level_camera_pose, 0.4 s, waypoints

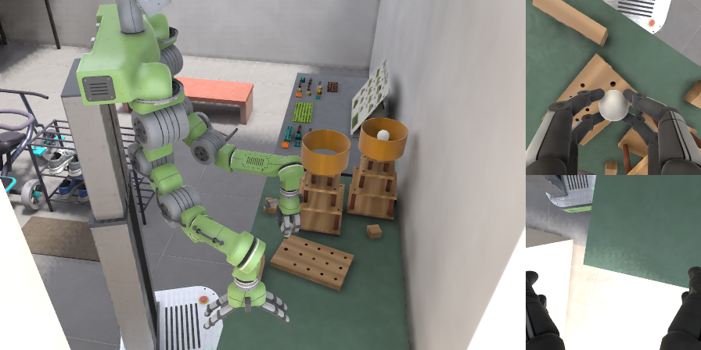R -30 1009 736, 0 100 0, 100 0 9, 126, tips 19 -101 127, 18 102 129, -18 102 129, -18 -102 129. L 98 1097 1189, 0 100 0, -29 0 96, 24, tips 19 20 146, 18 -20 146, -18 -18 145, -18 19 146. Base. Camera 1228, 1 59 81, 100 -1 0
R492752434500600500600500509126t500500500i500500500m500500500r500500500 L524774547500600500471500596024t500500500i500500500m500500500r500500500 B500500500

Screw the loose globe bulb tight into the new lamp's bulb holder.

L525750548500600500437500577010t499480492i500530486m500527487r500470485
